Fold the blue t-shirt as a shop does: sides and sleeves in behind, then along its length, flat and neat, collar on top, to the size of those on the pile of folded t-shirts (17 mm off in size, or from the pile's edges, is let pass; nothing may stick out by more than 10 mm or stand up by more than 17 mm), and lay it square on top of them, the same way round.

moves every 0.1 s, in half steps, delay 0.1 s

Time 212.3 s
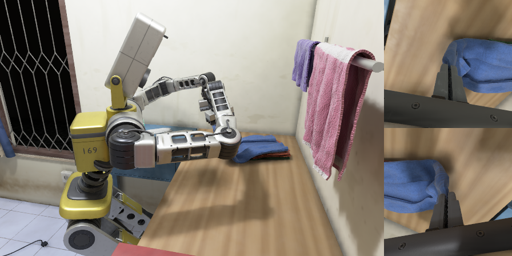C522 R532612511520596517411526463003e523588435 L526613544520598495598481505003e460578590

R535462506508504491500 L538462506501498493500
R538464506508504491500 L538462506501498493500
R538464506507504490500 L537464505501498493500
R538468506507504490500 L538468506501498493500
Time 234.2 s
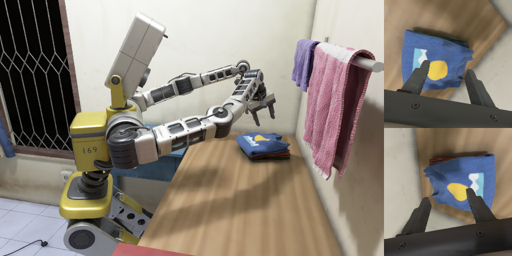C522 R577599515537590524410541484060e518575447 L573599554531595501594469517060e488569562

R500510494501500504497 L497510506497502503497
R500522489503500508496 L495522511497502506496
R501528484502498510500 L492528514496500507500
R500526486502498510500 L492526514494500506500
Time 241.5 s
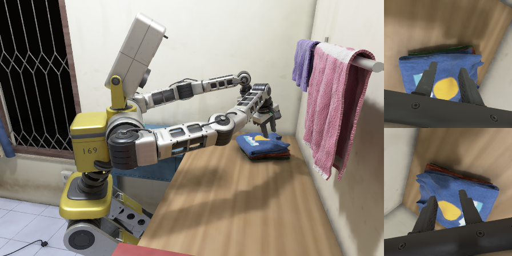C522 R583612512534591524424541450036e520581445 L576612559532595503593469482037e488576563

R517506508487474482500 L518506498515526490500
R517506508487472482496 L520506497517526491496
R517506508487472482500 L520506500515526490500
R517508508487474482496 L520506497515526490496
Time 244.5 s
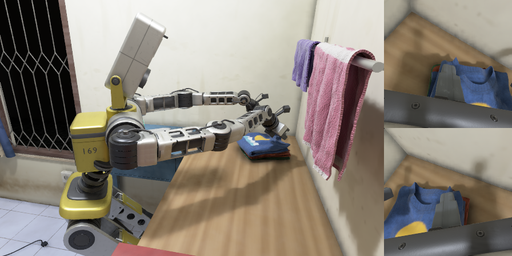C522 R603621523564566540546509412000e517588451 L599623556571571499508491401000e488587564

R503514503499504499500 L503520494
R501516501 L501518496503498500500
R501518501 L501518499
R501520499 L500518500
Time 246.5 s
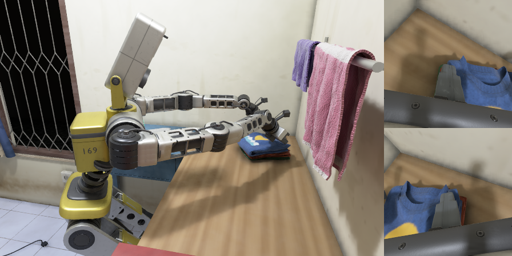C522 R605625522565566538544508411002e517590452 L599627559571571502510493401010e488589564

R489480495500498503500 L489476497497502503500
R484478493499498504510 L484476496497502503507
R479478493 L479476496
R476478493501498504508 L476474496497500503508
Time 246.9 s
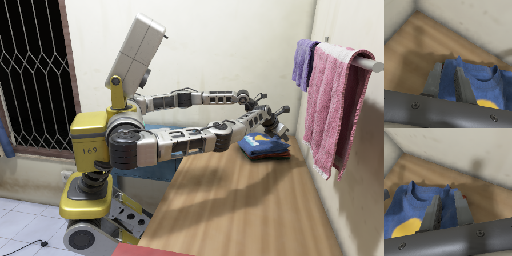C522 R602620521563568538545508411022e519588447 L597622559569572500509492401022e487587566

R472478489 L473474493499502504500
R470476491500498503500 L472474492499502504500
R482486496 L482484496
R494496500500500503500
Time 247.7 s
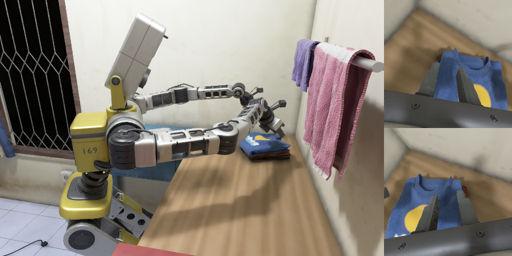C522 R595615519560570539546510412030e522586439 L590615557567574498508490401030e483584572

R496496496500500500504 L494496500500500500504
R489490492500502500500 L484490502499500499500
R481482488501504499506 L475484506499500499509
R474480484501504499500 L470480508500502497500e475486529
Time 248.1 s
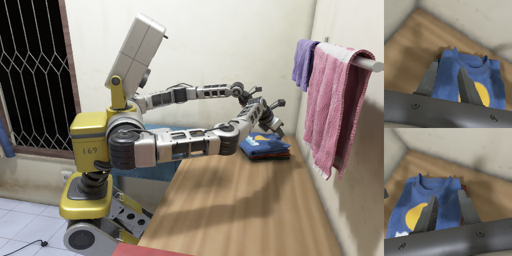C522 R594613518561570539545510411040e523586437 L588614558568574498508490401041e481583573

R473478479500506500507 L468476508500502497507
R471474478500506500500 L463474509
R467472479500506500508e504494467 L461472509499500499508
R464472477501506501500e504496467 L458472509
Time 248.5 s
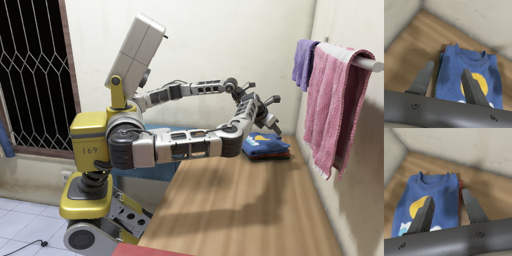C522 R587608514563569536541510410055e524584429 L580608559569572497507489401056e475581580

R466472475501506501508 L458470509500502497508
R464470474500506500500 L458468509
R463468475500506500509 L456470511500500497509
R464470477500506500500 L456470511
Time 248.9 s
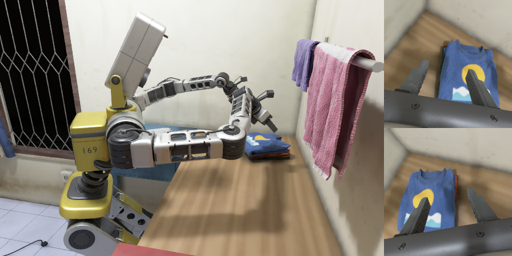C522 R579601508564568534537511408072e525582423 L571601561570571497506489401073e467579586

R467472477500506500507 L458470509499502499507
R467472477501506501500 L461472506499502499500
R468474478501506501506 L462474508499500499506
R471476481500506500500 L466474506500500497500
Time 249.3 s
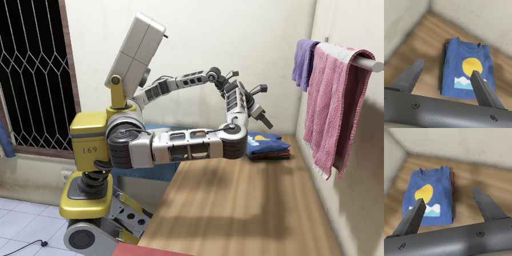C522 R572595503566568532533512406085e525579418 L561595563572570496505488401086e459577591

R476478482500506500504 L470478508501502499504
R478482485 L475484506500502500500
R484488490500502500500 L482488505
hold
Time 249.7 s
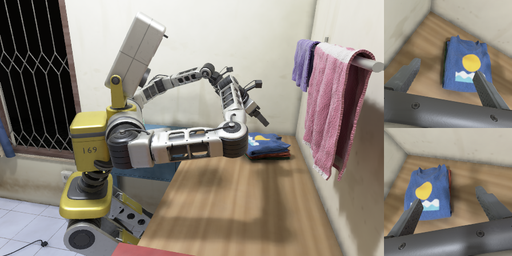C522 R566590499567568530530512405089e525576415 L555590565572569495505488401090e453577593

hold
hold
R515522531497496500485
R529542559496492499470
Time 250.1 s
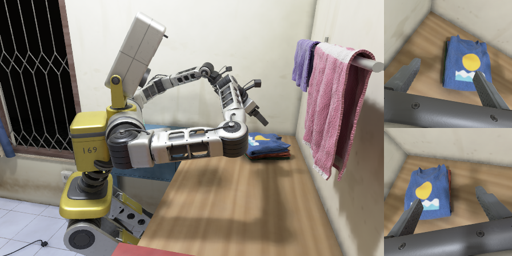C522 R566590500567568529529512405089e525576415 L554590565572569495504488401090e452577594

R534550566494490500500
R531548560494488500485
R529546556494488497500
R526544553496490499485
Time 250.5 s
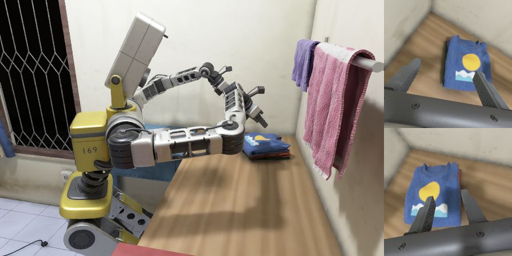C522 R573601513565570531537508407044e525579426 L555590565572569495504488401090e452577594

R523542545496490499500
R522540538496490499494
R520540534496492499500
R518538531496492499494
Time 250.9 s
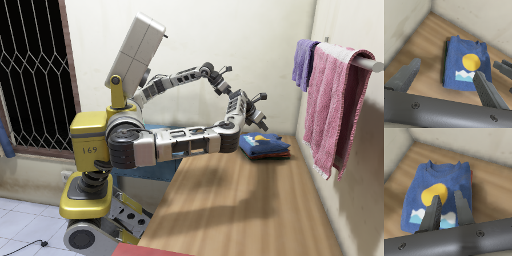C522 R579610523563570533543504410023e523583436 L555590565572569495504488401090e452577594

R518536528496494499500
R516536524497494500494
R512532517497494500500
R509528511497494500500
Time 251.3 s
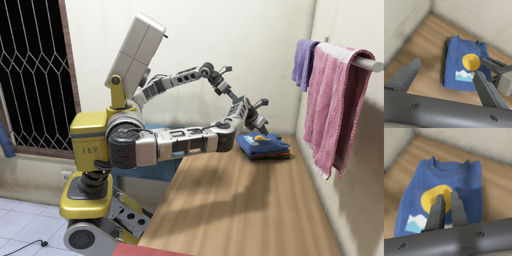C522 R582618529561571534548501412011e521586443 L555590565572569495504488401090e452577594

R504526507
R501524501
R500520500
R499518499
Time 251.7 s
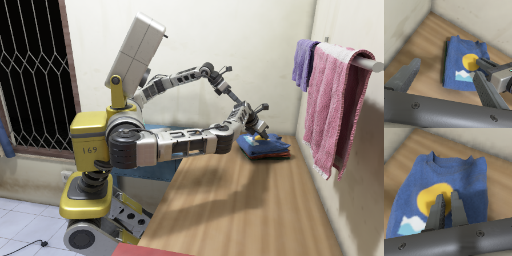C522 R583624530560572535550500413011e520589445 L555590565572569495504488401090e452577594

R500518500
R500516500
R500514500
R500512500
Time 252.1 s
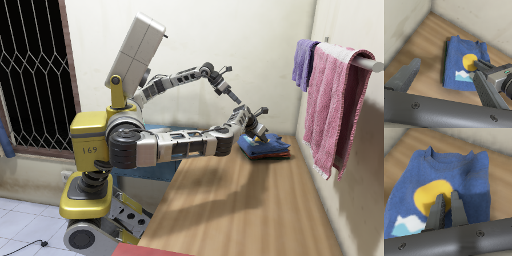C522 R583628530560572535550500413011e520591445 L555590565572569495504488401090e452577594

hold
hold
R500492500
R500484500
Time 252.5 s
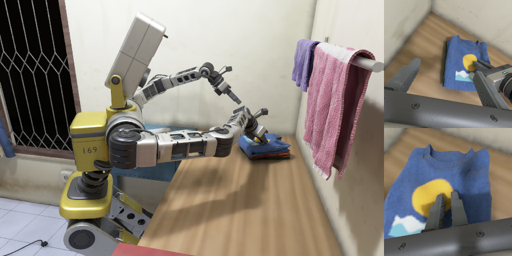C522 R583629530561572535550500413011e520592445 L555590565572569495504488401090e452577594

R500478500
R500476500
R500474500
R499472499500500500510
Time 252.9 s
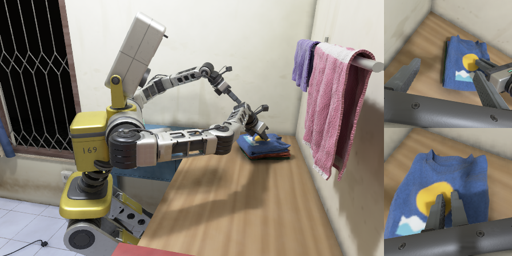C522 R583624530560572535550500413011e520590445 L555590565572569495504488401090e452577594

R497470494500502500500
R496468490503506500511
R491466483504506501500
R488464478503506500510
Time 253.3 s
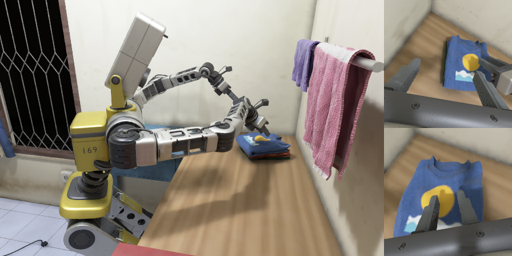C522 R582617528561571534547502412030e520586444 L555590565572569495504488401090e452577594

R484462473503506500500
R481462471504506501509
R481462468504506501500
R482464466503506500510
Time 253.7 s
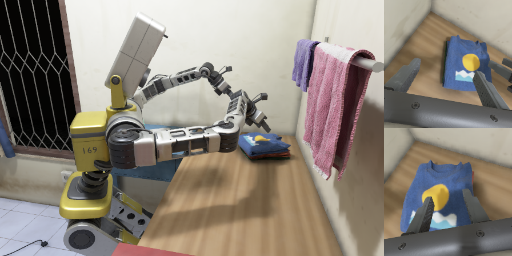C522 R578609522563570534543504410049e523583437 L555590565572569495504488401090e452577594

R481464465503506500500
R481466465504508501510
R478466462504510501500
R478468459504510501510
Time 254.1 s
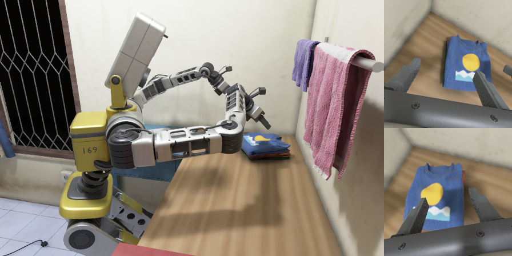C522 R574601514564569532538507408069e524580429 L555590565572569495504488401090e452577594

R478468457506508500500
R475466454506508500510
R474466450504508501500
R475470454503508500500
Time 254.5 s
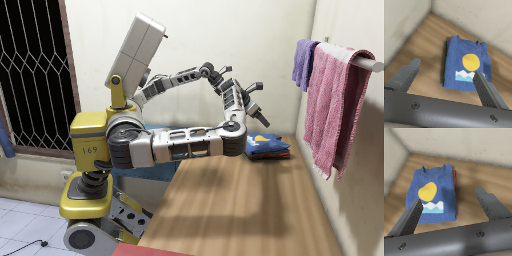C522 R568593504566568531532511406089e525577420 L555590565572569495504488401090e452577594

R485484472
hold
R500500500
R500500500
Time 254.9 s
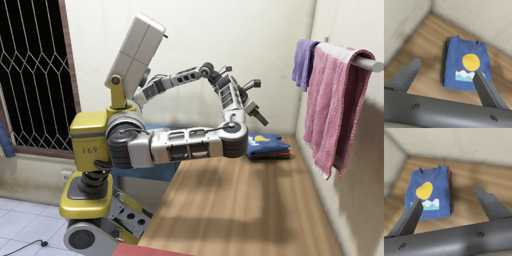C522 R566590499567568529529512405089e525576415 L555590565572569495504488401090e452577594

hold
hold
hold
hold
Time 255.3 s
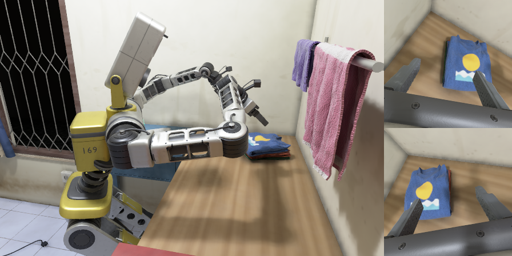C522 R566590499567568529529512405089e525576415 L555590565572569495504488401090e452577594

hold
hold
hold
hold
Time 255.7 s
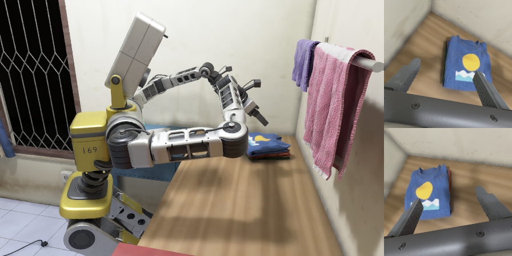C522 R566590499567568529529512405089e525576415 L555590565572569495504488401090e452577594

done
